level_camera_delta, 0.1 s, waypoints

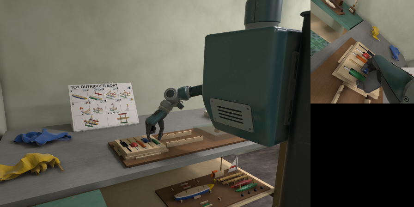R 0 368 984, 0 100 0, -89 0 -45, 17, tips 15 24 124, 15 70 125, 6 44 71, -10 41 63, -22 40 58. Base. Camera 422, 0 20 98, 100 -1 0

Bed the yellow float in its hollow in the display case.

R500484501501500500501t500500500i500499500m500500503r500500502l500499501 B500500500
